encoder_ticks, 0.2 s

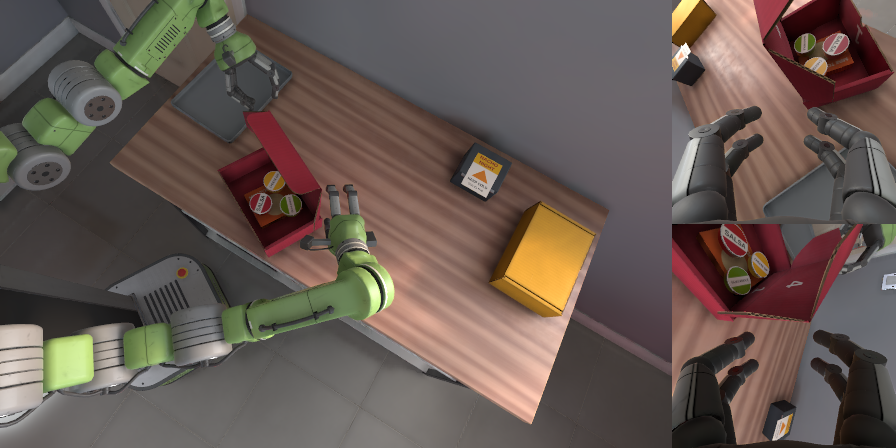R joints 18 23 59 37 102 -131 -11, 655 -170 221, 29 74 -60, 32 52 79, 65, tips 18 -40 147, 18 41 146, -18 40 147, -18 -40 147. L joints 14 28 69 14 90 -133 28, 650 178 190, 17 -61 -77, -90 21 -37, 50, tips 19 33 147, 18 -33 147, -18 -33 147, -18 33 147. Torso joints 658. Base. Camera 470 -377 947, 21 23 -95, 86 -51 7
2249,2306,2722,2466,3214,561,1925,65,18,-40,147,18,41,146,-18,40,147,-18,-40,147,2212,2368,2828,2211,3074,535,2364,50,19,33,147,18,-33,147,-18,-33,147,-18,33,147,658,0,0,2048

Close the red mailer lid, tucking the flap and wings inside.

2240,2311,2722,2477,3223,567,1898,65,18,-40,147,18,40,146,-18,41,147,-18,-40,146,2196,2381,2811,2218,3056,556,2363,50,19,33,147,18,-34,147,-18,-32,147,-18,32,147,658,0,0,2048
